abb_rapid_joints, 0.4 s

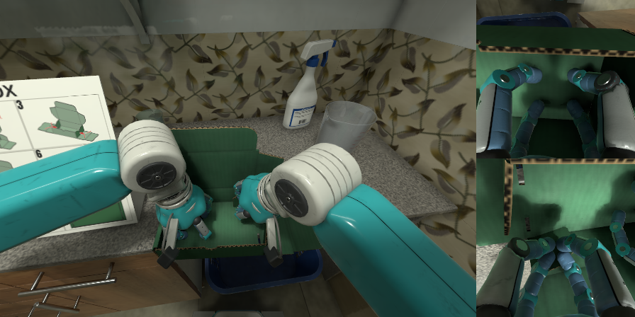R joints -1 -4 -36 102 -3 -73 -16, 361 -17 47, 41 29 -86, 53 70 49, 9, tips 0 -10 123, 10 0 123, 0 12 124, -10 0 123. L joints 23 20 -55 99 28 -90 21, 325 94 19, 6 -5 -100, -75 66 -8, 41, tips 0 26 125, 28 0 123, 0 -28 123, -28 0 123. Torso joints 647. Base. Head 0 45. Camera 155 0 384, 71 0 -71, 0 -100 0
T_ROB_R: MoveAbsJ [-0.7,-3.6,-35.9,101.6,-3.3,-72.7,-15.6], vmax, fine, tool0;
T_ROB_R: g_MoveTo 8.7;
T_ROB_R: Set_thumb [0.0,-10.1,122.8];
T_ROB_R: Set_index [10.4,0.0,123.0];
T_ROB_R: Set_middle [0.0,12.0,123.7];
T_ROB_R: Set_ring [-10.3,0.0,123.0];
T_ROB_L: MoveAbsJ [23.0,19.5,-55.4,99.2,28.2,-90.1,20.8], vmax, fine, tool0;
T_ROB_L: g_MoveTo 41.0;
T_ROB_L: Set_thumb [0.0,26.3,124.7];
T_ROB_L: Set_index [27.9,0.0,123.0];
T_ROB_L: Set_middle [0.0,-28.2,123.4];
T_ROB_L: Set_ring [-27.9,0.0,123.3];
Set_torso [646.8];
Set_base [0.0,0.0,0.0];
Set_head [0.1,44.9];

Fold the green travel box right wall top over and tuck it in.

T_ROB_R: MoveAbsJ [-0.5,-3.7,-35.8,101.3,-3.0,-72.7,-15.7], vmax, fine, tool0;
T_ROB_R: g_MoveTo 7.6;
T_ROB_R: Set_index [10.1,0.0,122.7];
T_ROB_R: Set_middle [0.0,9.5,123.3];
T_ROB_R: Set_ring [-10.2,0.0,123.0];
T_ROB_L: MoveAbsJ [22.4,19.7,-55.7,98.2,27.3,-87.6,20.4], vmax, fine, tool0;
T_ROB_L: g_MoveTo 40.4;
T_ROB_L: Set_thumb [0.0,25.3,125.8];
T_ROB_L: Set_index [28.0,0.0,123.0];
T_ROB_L: Set_middle [0.0,-28.3,123.3];
T_ROB_L: Set_ring [-28.9,0.0,122.8];
Set_base [-0.1,0.0,0.0];
